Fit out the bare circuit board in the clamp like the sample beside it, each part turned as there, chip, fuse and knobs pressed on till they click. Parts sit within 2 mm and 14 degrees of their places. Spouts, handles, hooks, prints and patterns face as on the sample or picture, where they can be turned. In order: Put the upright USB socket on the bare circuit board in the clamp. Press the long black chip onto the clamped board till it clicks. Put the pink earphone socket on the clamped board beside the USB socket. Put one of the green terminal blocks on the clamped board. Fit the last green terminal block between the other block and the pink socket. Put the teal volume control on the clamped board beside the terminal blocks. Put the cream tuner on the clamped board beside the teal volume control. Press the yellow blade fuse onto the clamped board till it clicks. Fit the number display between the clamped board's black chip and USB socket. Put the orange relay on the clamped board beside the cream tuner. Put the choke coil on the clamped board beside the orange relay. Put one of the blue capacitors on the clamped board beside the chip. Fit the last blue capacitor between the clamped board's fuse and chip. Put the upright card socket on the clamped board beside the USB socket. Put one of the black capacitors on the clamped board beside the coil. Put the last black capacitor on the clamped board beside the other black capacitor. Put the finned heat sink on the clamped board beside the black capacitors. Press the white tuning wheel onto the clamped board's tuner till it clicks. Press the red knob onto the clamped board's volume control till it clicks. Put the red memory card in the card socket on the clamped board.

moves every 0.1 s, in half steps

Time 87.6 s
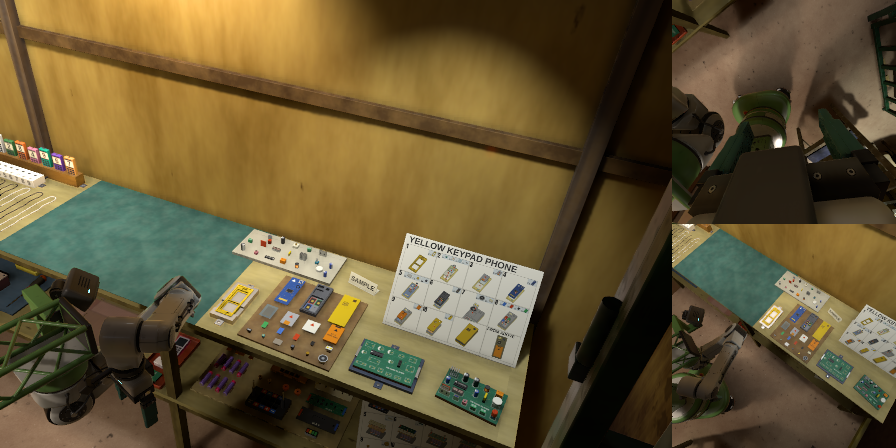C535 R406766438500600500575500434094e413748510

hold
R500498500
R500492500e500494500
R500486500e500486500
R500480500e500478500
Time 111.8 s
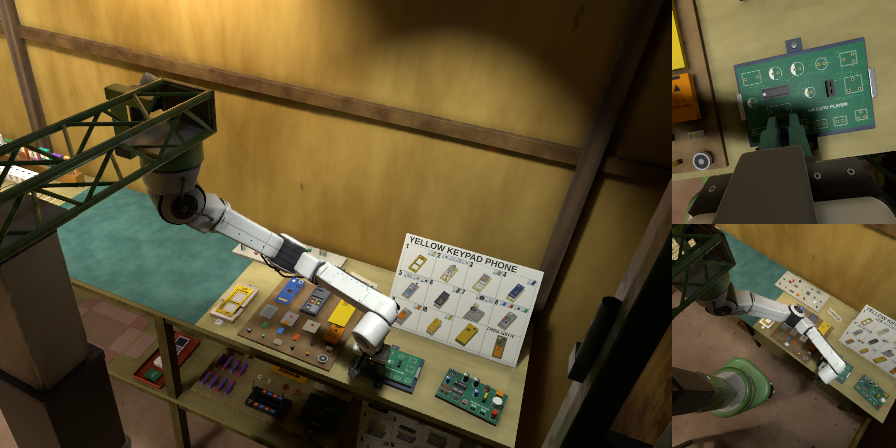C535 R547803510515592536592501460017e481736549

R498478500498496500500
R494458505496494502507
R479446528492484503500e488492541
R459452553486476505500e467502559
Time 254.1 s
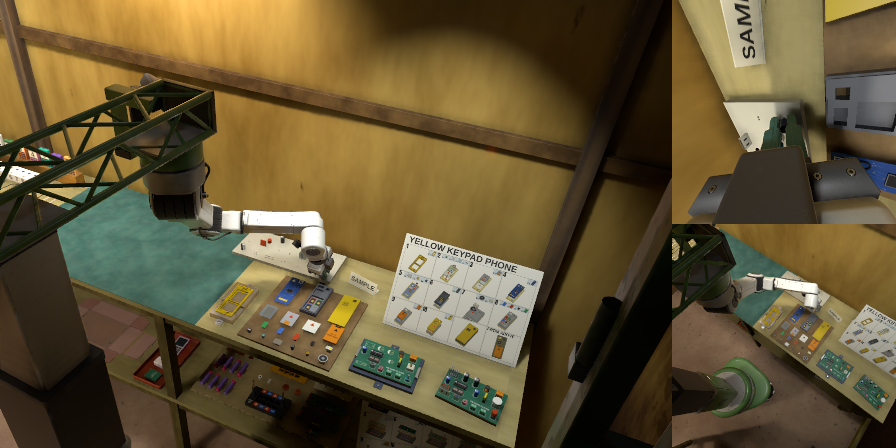C535 R510804610520588543463547420011e416739589

R500498498
hold
R500498498
hold
hold
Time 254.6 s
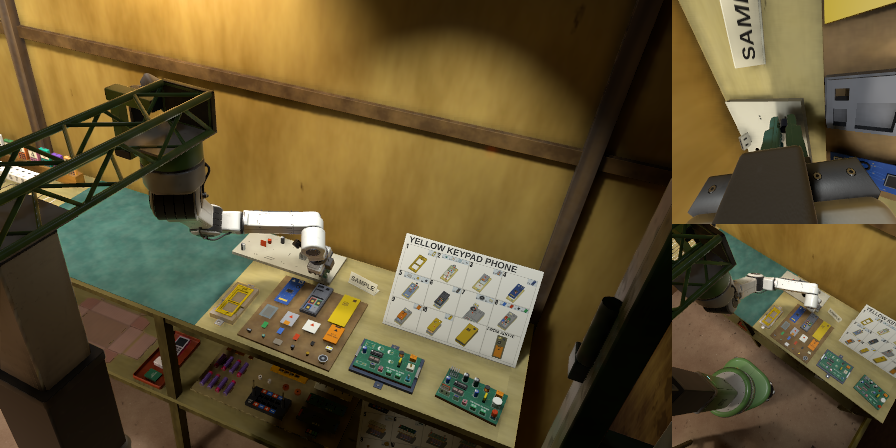C535 R511804609520588543463547420011e416739589

R498498500512500495500
R498500500521502492500
R500500498515502493500
R500498500506500497500
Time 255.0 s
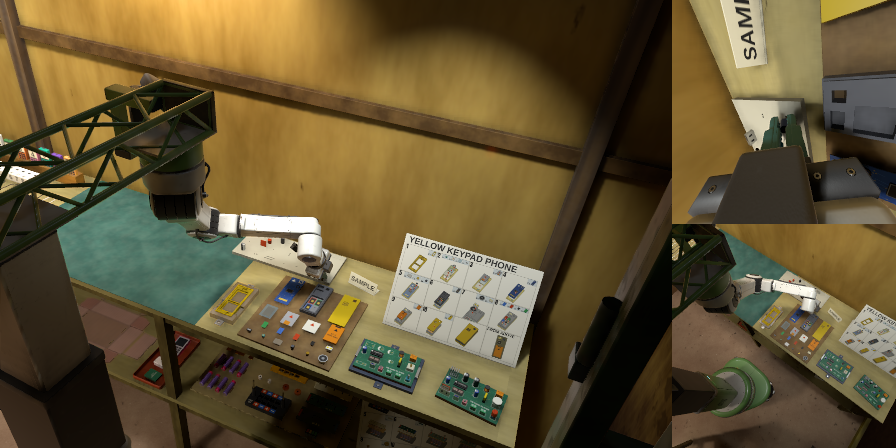C535 R511804609524583550465556425011e414741587

hold
hold
hold
R500480498498500502500
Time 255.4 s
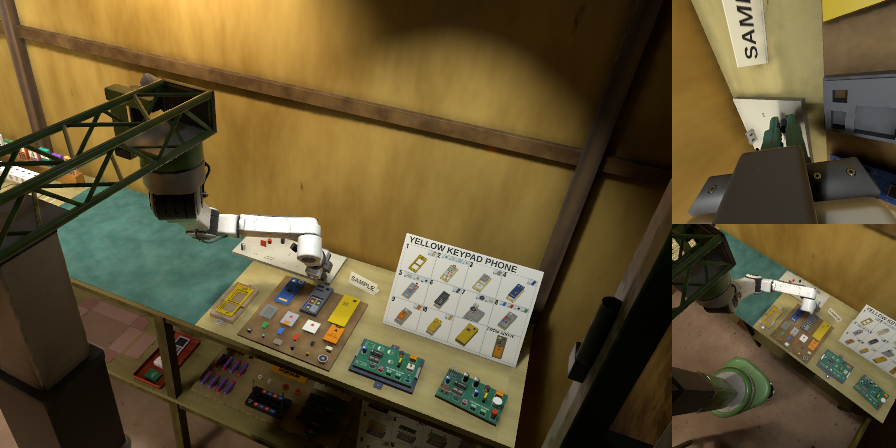C535 R510803609524583551465556425011e414741587

R501460492494500503500
R508438475492500503500
R518434453488500505500
R528450426486498505500
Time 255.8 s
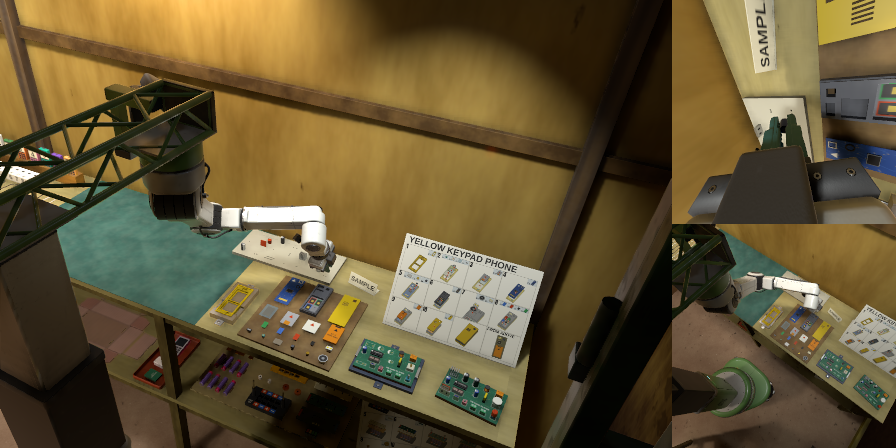C535 R513791602521587545464550421011e417738590

R534474407485498507500
R537492395485500507500
R539498393485500507500
R537502393486500505500e569510474
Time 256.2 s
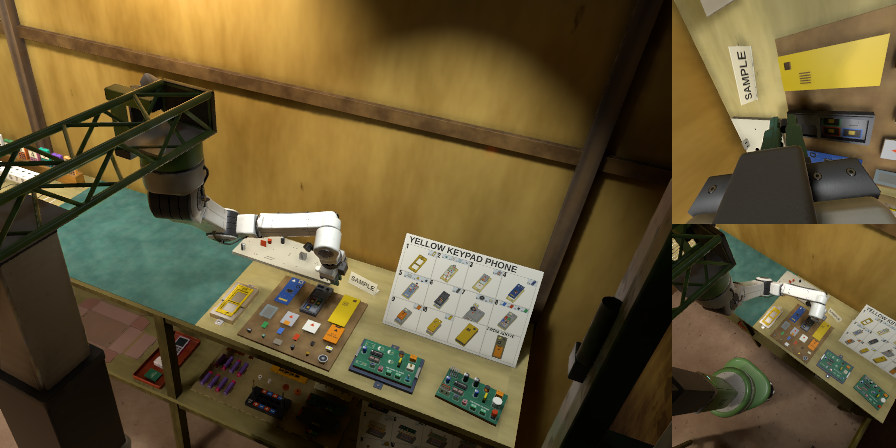C535 R521789581517592536462539416011e429741586

R537502393486500505500
R539500395486500505500
R539502393485500507500
R541500395485500507500
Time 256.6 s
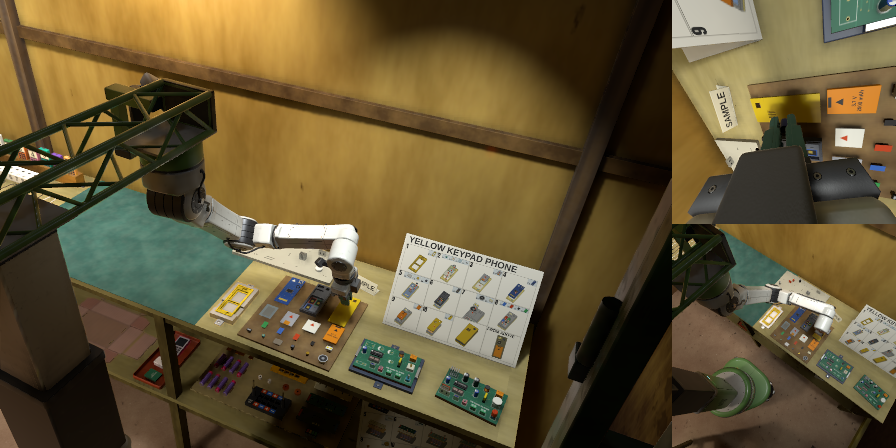C535 R529790558512596526461529413011e444743579

R545500397486500505500
R553500402486500505500
R560502405486500505500
R568500412486500505500
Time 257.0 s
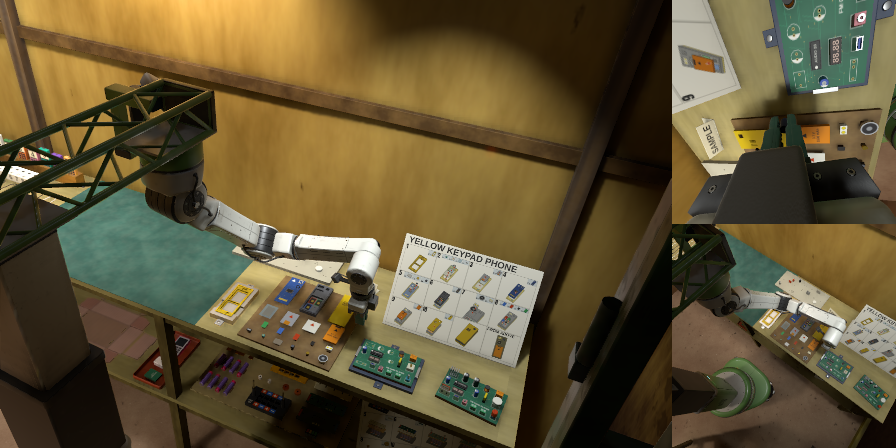C535 R540790538508598516460518410011e460742569

R572500414486498505500
R575500418486498505500
R573506420486500503500e579464445
R564522429486500503500
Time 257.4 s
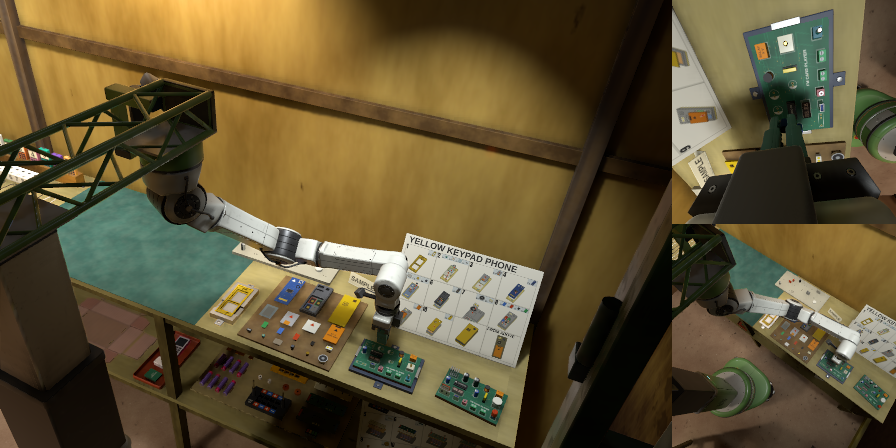C535 R555791520504600506460507409011e477736557

R553538444488500503500
R533544467492500503500
R515540487494500499500
R504528500
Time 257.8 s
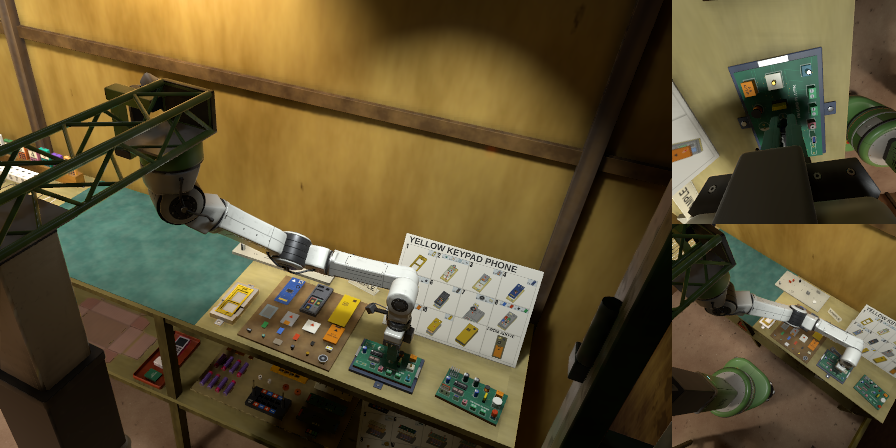C535 R561800514502600500460500408011e484733548

R500516504
R502506502500500500500
R500502502
hold
hold
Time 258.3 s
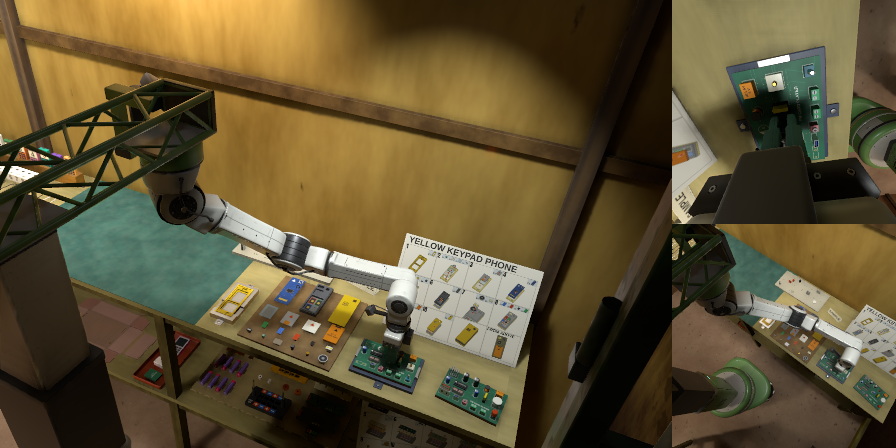C535 R561801514502600499460500408011e484734548

hold
R500502500
R500504500
R500508500
R500510500
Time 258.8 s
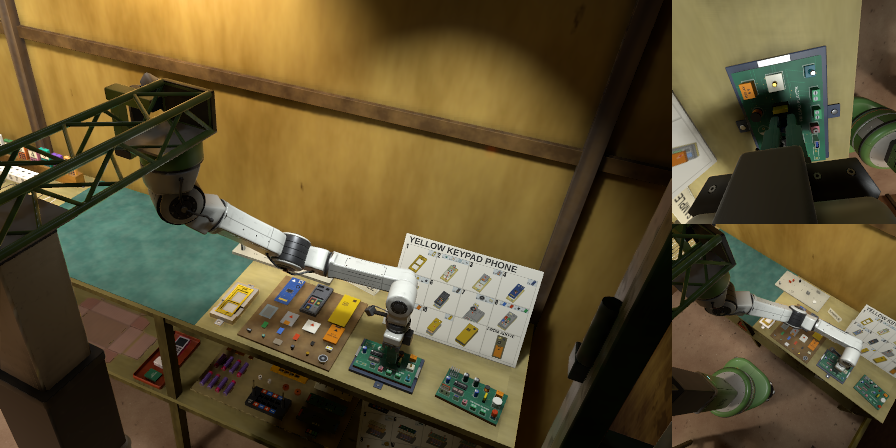C535 R561802514502600499460500408011e484734548

hold
hold
R498504500
R498498500
hold
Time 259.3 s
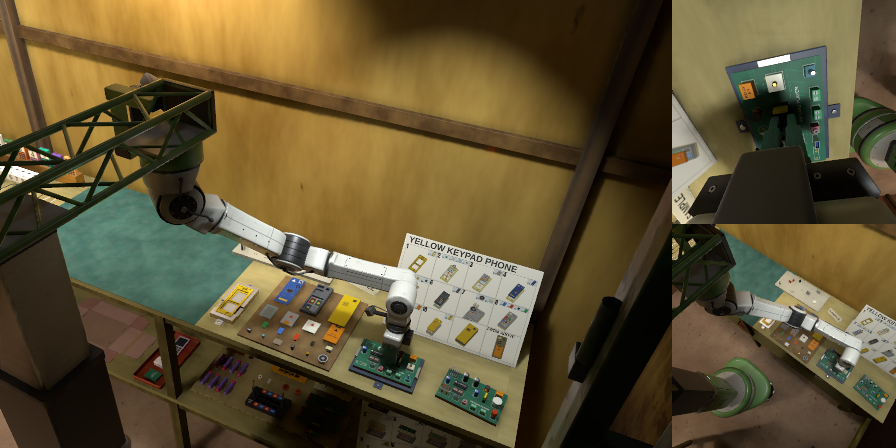C535 R561802514502600500460500408011e484734548

R500498500
hold
R500500500
R500504500
R500508500
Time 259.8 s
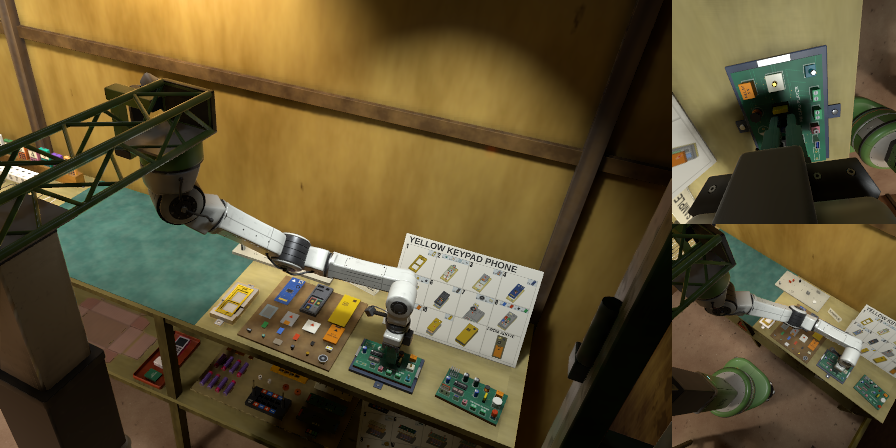C535 R561802514502600500460500408011e484734548

hold
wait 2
R500500498500500500510
R500500498500500500504
hold
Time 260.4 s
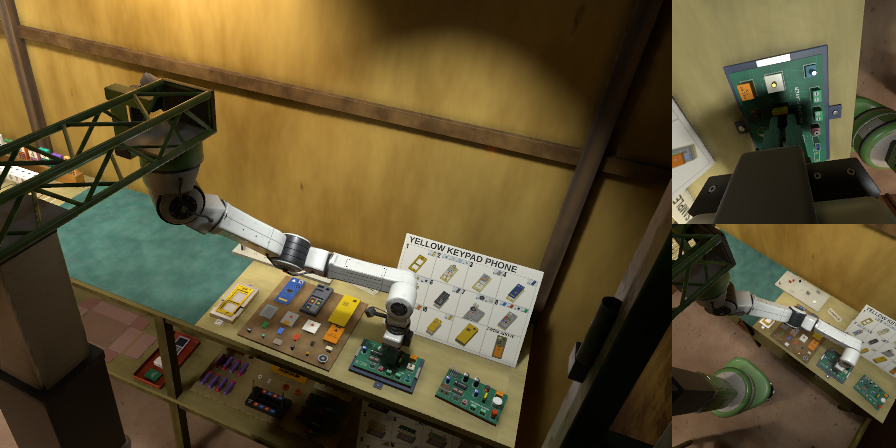C535 R561803514502600500460500408012e484734547

hold
R500500500
hold
hold
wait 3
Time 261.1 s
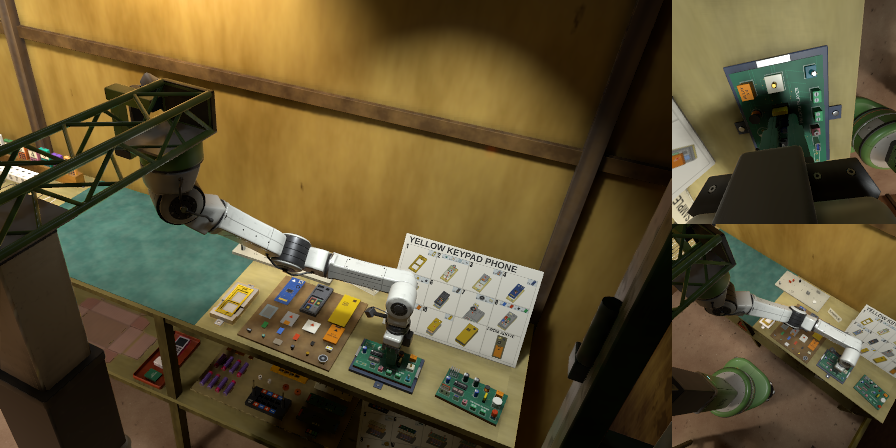C535 R561803514502600500460500408015e484734547

R500478500500498500500
R495458506500494498526
R478450526498484496500
R456458548498474496500
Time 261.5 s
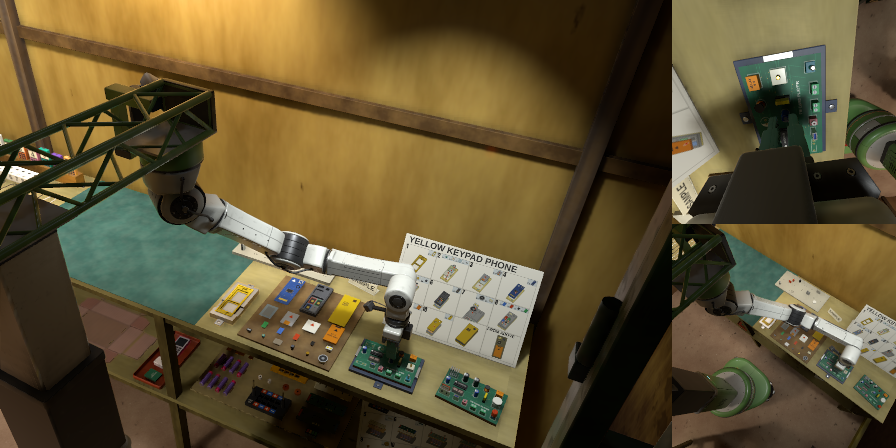C535 R559796516504600499465501406015e481735551

R438472567499468494500
R429488576499466492500e407548554
R425498582497464492500
R425500584499464494500
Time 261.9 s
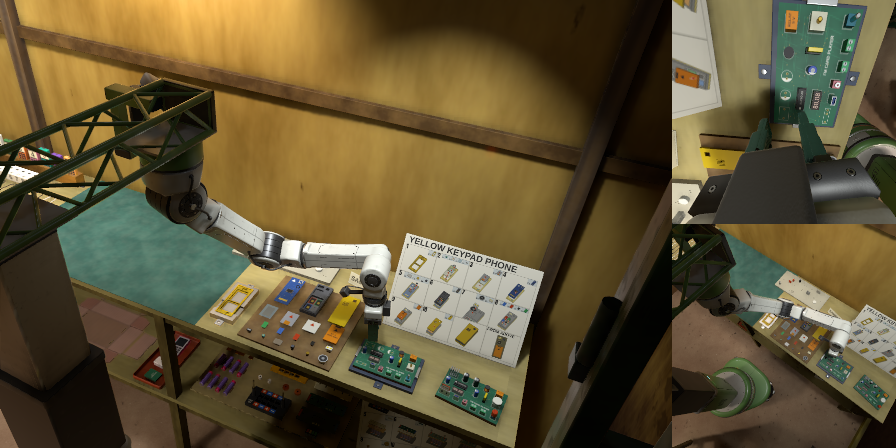C535 R545792532510600499489500401041e463745562

R430500588501464494500
R436500593501464494500
R445500600501464492500
R455500604501464492500
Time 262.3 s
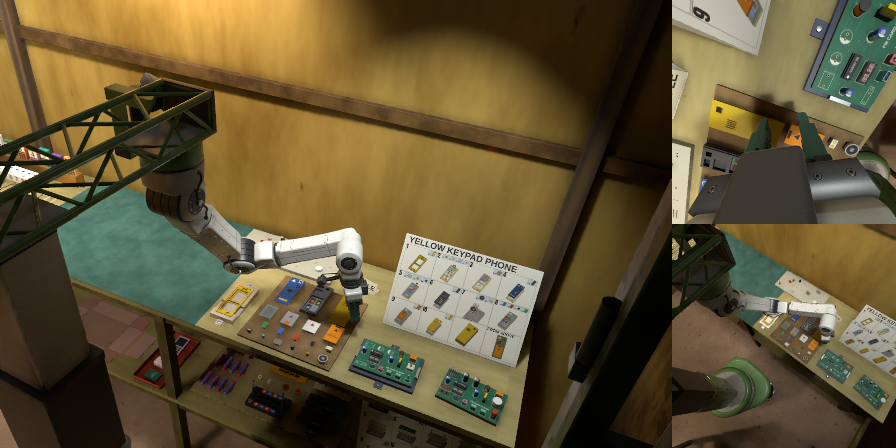C535 R532792551515599502515500401041e443753564

R465500607503464494500e447512509
R470500610503464494500e459504512
R472500612505464492500e463502511
R472500612505464492500
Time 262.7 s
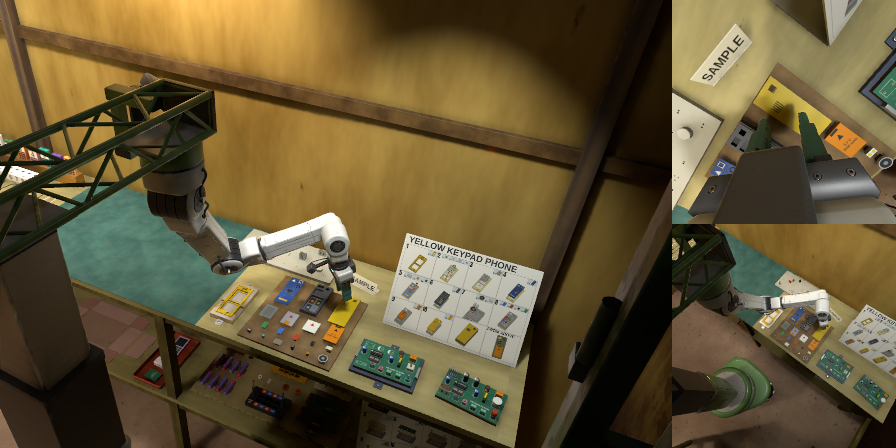C535 R525792574519598508540500408041e433755566

R472498610505466492500
R472498610505466494500
R472498612505464494500
R472498612505464494500
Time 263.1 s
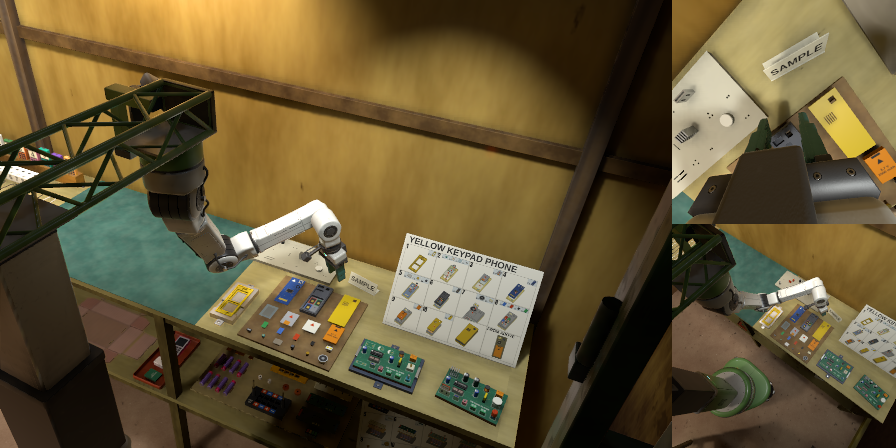C535 R520792598521597516562500422041e428754568

R472498612507464493500
R470500612507464493500
R470500610506464495500
R470500610506466497500e497478534
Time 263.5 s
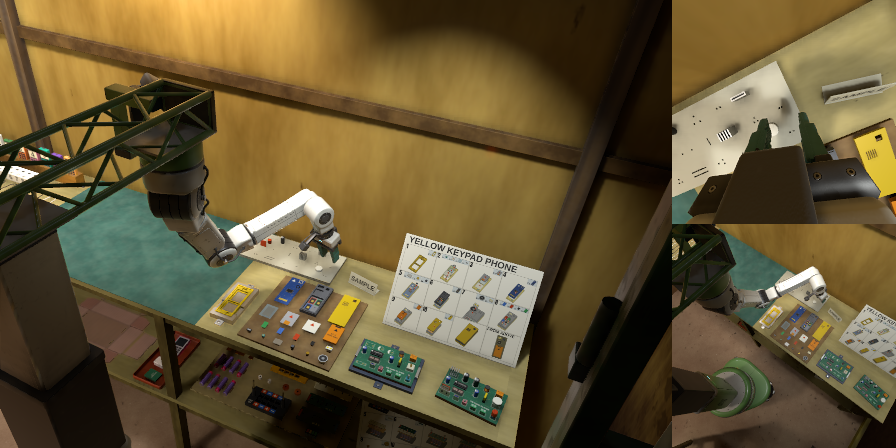C535 R514792621520595525580499441041e427752573

R473506602508468497500e499478532
R476514590508470497500
R485524559506476497500
R491530533504484498500
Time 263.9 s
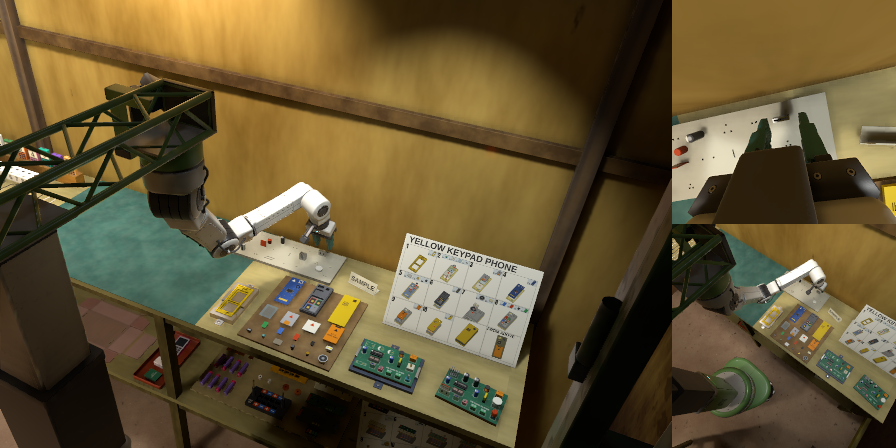C535 R509795640516593533591499459041e428748578

R495526512
R498514502
hold
hold
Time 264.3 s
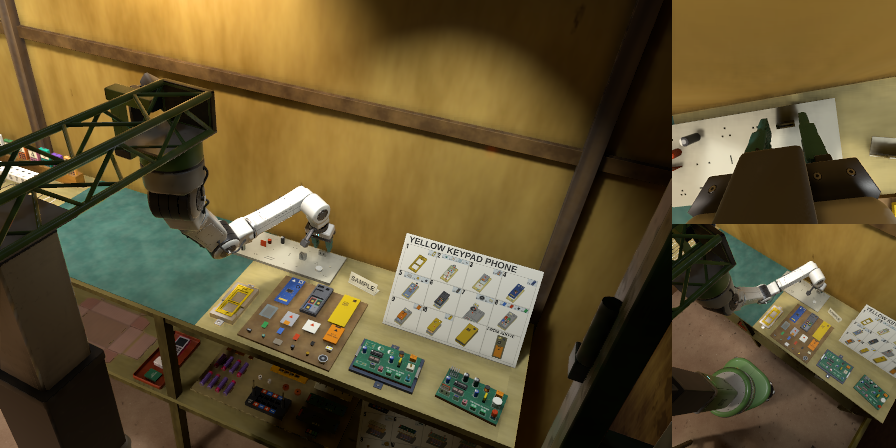C535 R508799641515593534592500462041e428748577

R500500500
hold
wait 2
R500512500
R500524498500502500500
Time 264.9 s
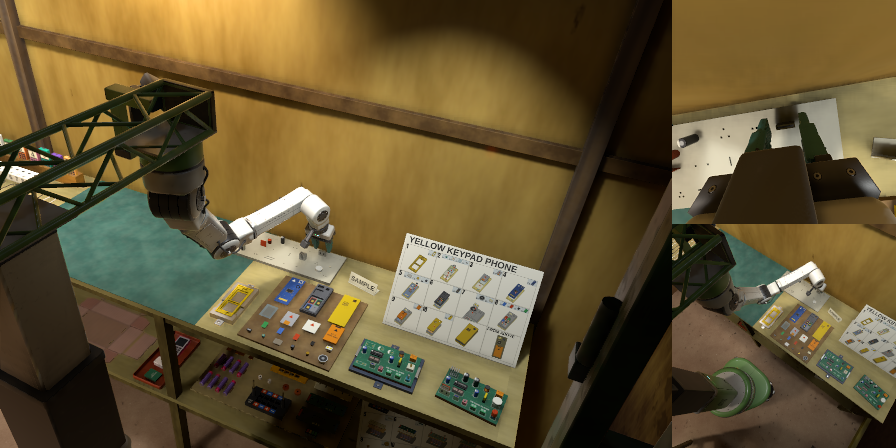C535 R508800641515593535592500461041e428749577

R500522498
R500510500
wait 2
R500500500500500500484
hold
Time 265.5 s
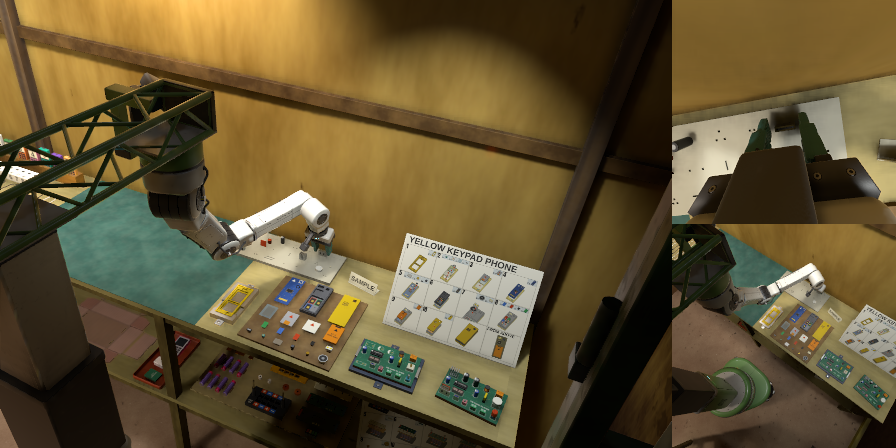C535 R508803641515593534592500461041e428749577

hold
hold
hold
R500498498500500500494
hold
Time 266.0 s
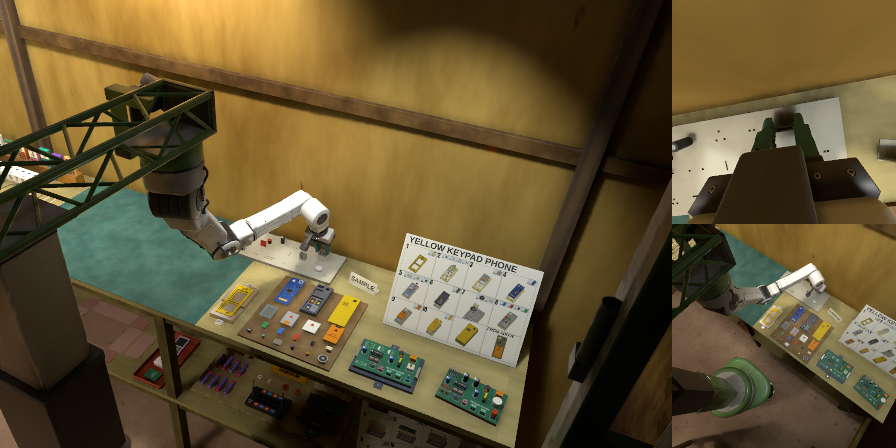C535 R508803641515593534592500461028e428749577

hold
R500480498
R501458494496500502500
R504434474494500503500
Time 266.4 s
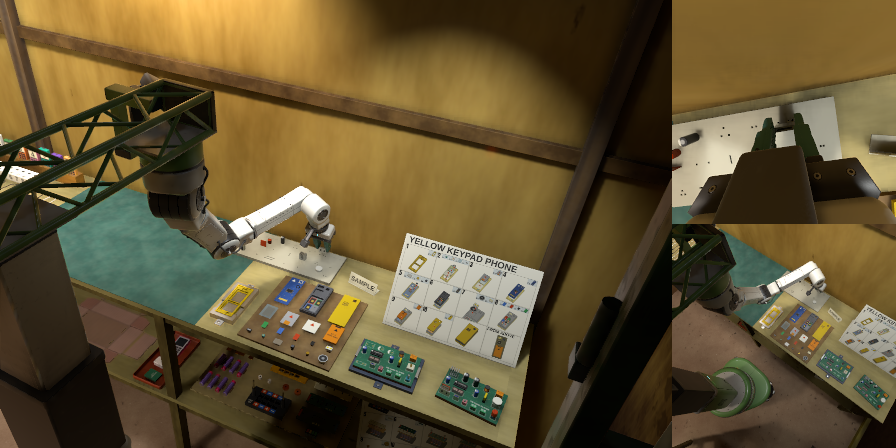C535 R508797640514593533592500461028e428749577

R510430451490500505500
R517448419488500505500
R523474400488500505500e511508487
R526494390488500505500
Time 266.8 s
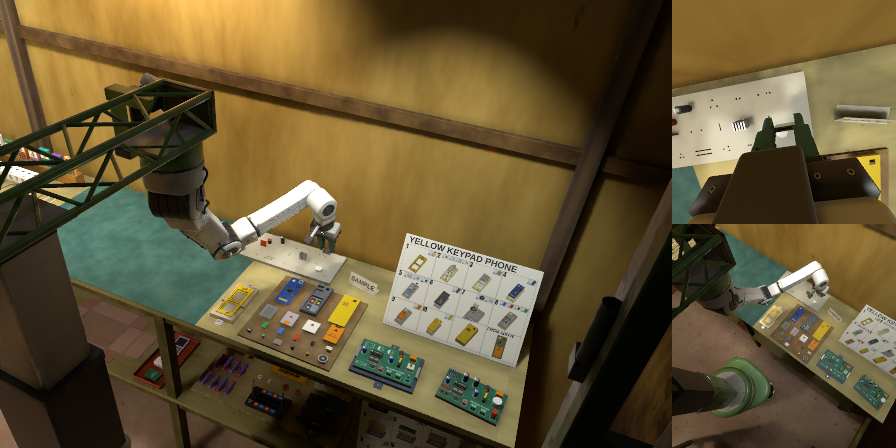C535 R512788623511596526592500461028e430749576

R526498390490500505500
R526500388490500505500
R526500390492500505500
R526500390494500503500
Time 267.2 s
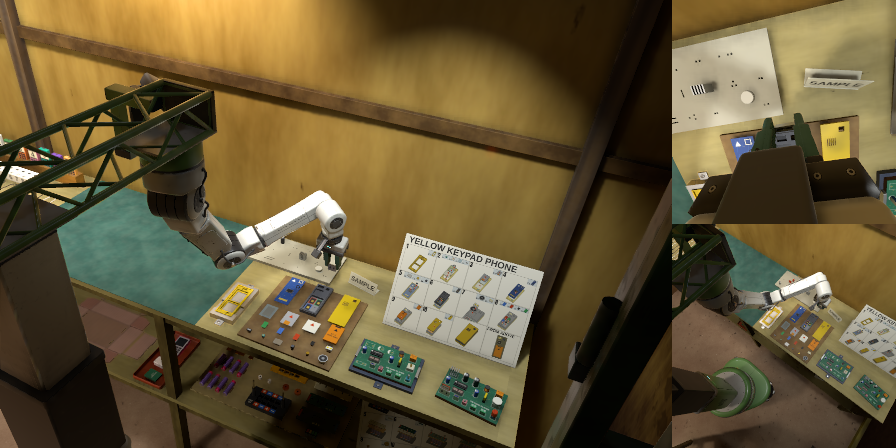C535 R518788600508598519592500461028e434752570

R526500390494500501500
R526500390
R527500392e522510474
R527500392
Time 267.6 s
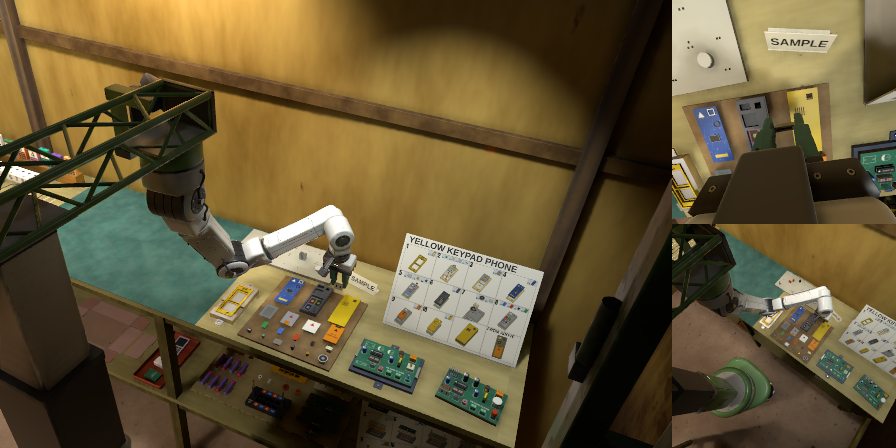C535 R523788577508598517592500461028e438756563

R527500394
R525500392502500500500
R525500394504500498500
R527500394506500497500
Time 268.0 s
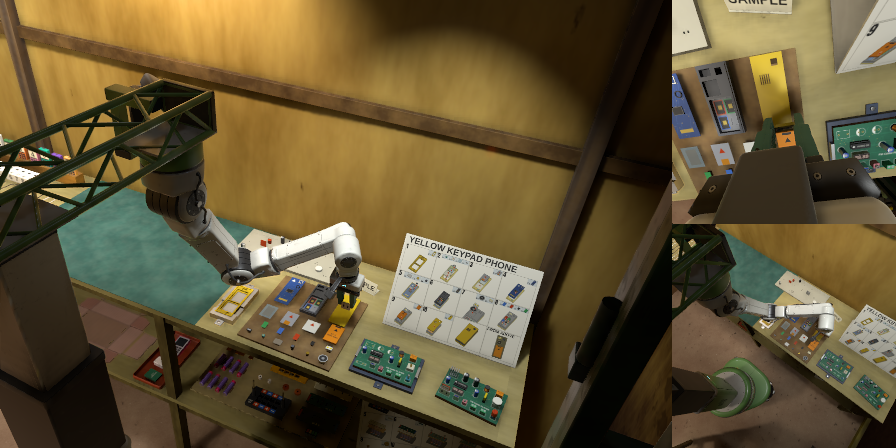C535 R528788554508598519592500461028e444757557

R527498394508500495500
R527498394508502495500
R527498396510500495500
R527500396512500495500e553484472
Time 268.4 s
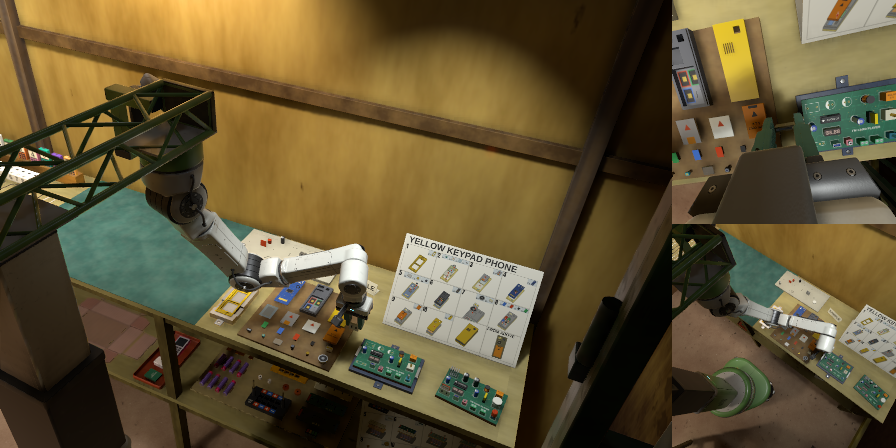C535 R534788532511596527592500461028e452756550

R527504396512500495500
R524520410510500495500
R520536427510500495500
R512542457508500495500
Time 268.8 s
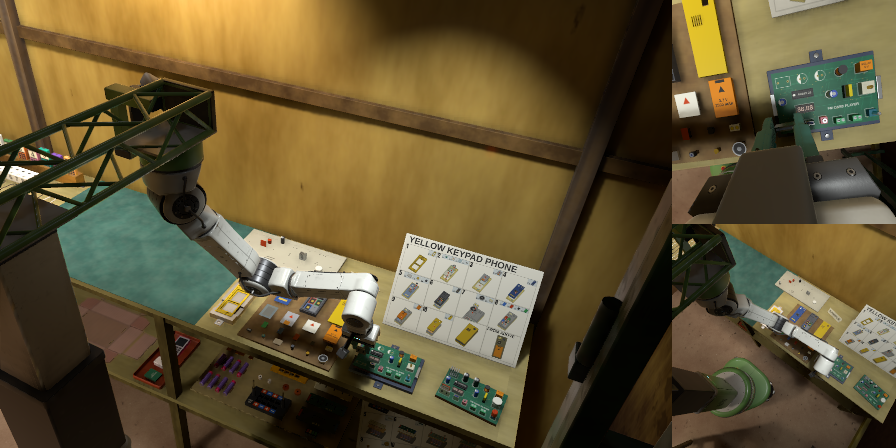C535 R539793515514593535592500461028e462753543

R506540482504502496500
R500530496
R500516500
hold
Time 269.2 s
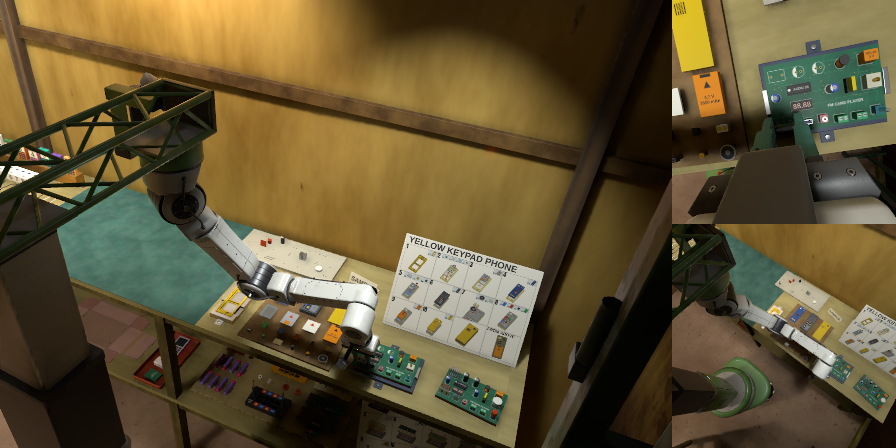C535 R539799513516592536592500460028e461754540

R500500500
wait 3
R500502500
R500506500498500502500
R500508500
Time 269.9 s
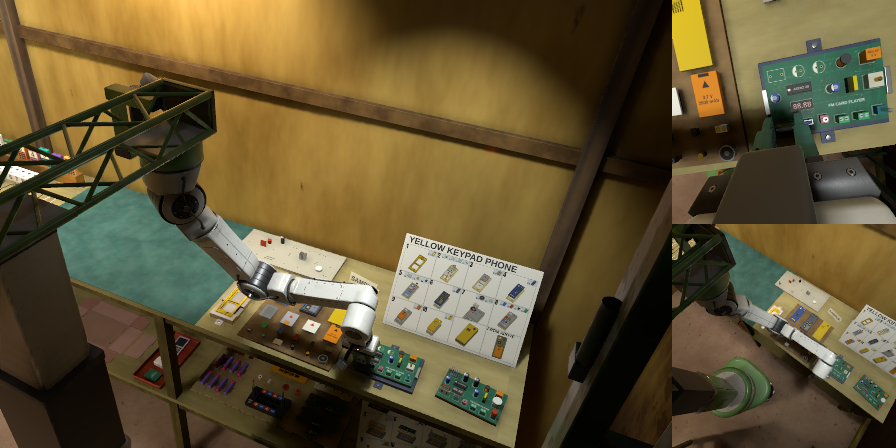C535 R539800513515593535592500460028e461755540

R500508500
R500506500
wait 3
R500500500500500500510
R500500500500500500503
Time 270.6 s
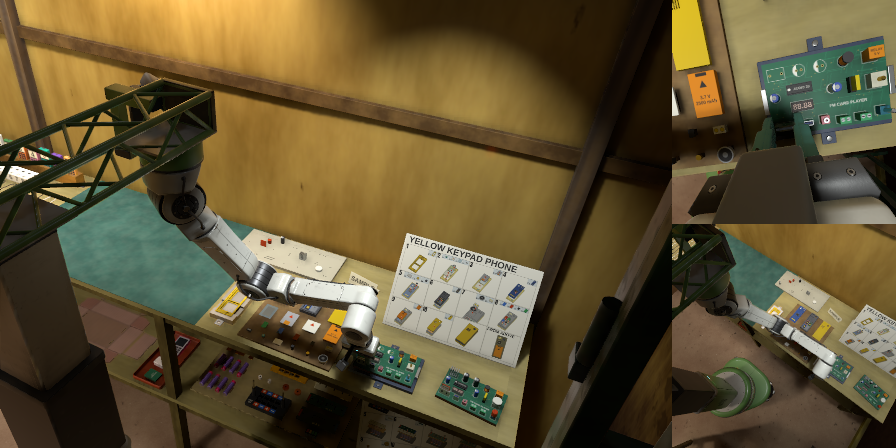C535 R539801514515593535592500460028e461755540

hold
hold
hold
hold
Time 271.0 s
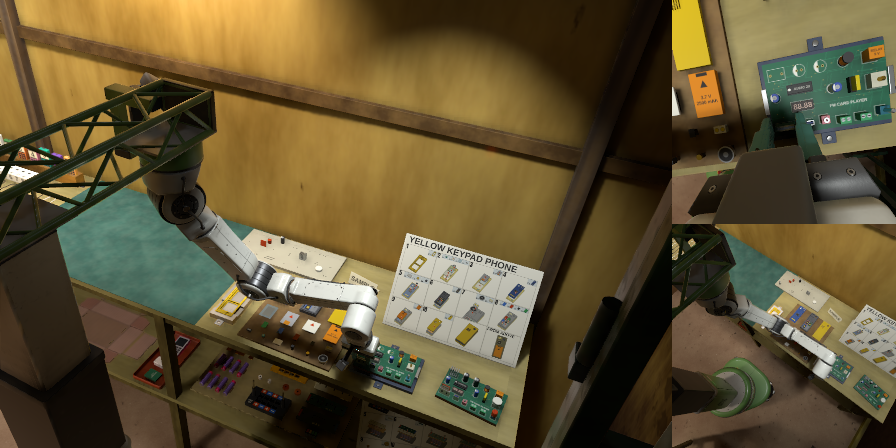C535 R539801514515593535592500460031e461755540

hold
hold
R500476500
R498456500
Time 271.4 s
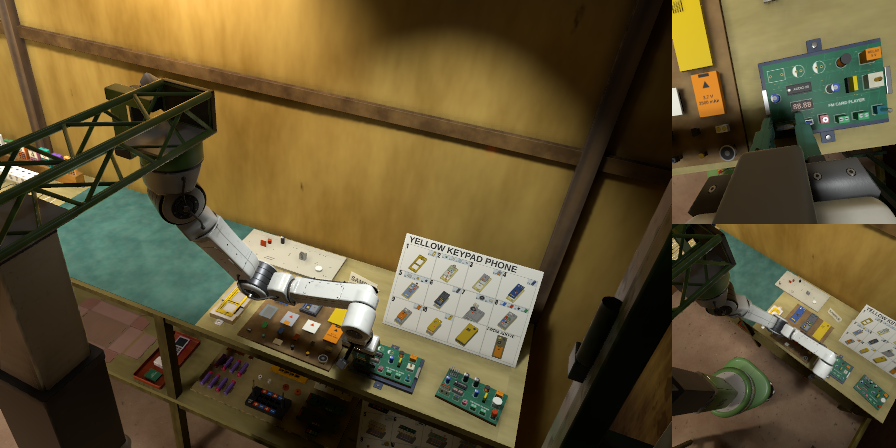C535 R539798514515593535592500460031e461754540

R500450500
R500458500
R500474498
hold
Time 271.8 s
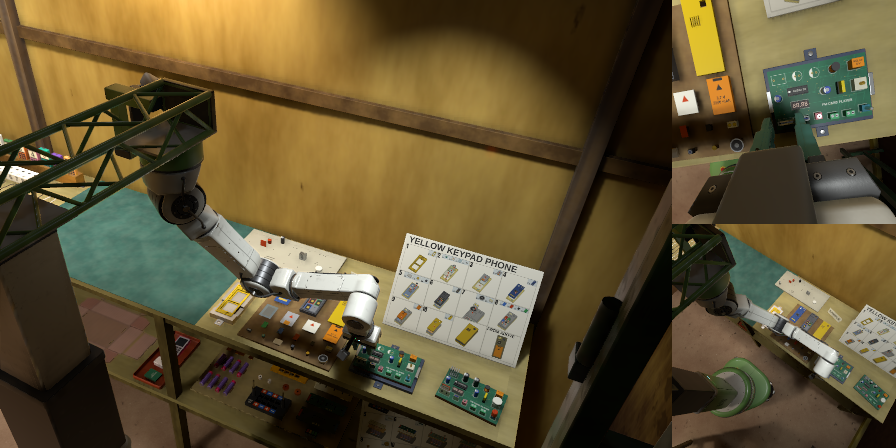C535 R539791513515593535592500460031e463753541

hold
hold
Re511490515
Re523476532
Re530466543
